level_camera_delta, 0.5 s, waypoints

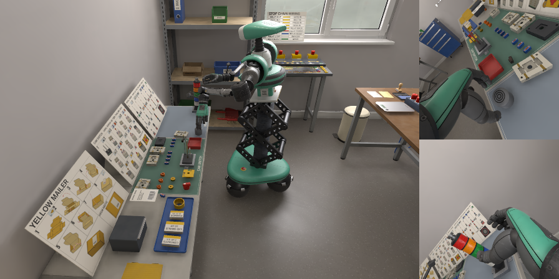R -20 746 1984, -52 3 -85, -85 -1 52, 66, tips 15 6 124, 21 87 125, 4 87 125, -13 88 122, -28 90 109. L -73 874 1510, -1 100 0, 13 0 99, 64, tips 15 -7 125, 24 -86 125, 6 -86 125, -10 -40 66, -22 -39 59. Base. Camera 942, -1 55 84, 100 1 0

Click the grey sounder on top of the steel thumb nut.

R500500500500500500501t500501500i500500500m500500500r500500500l500499500 L492514500500499500499t500500500i500501500m500501500r500500500l500500500
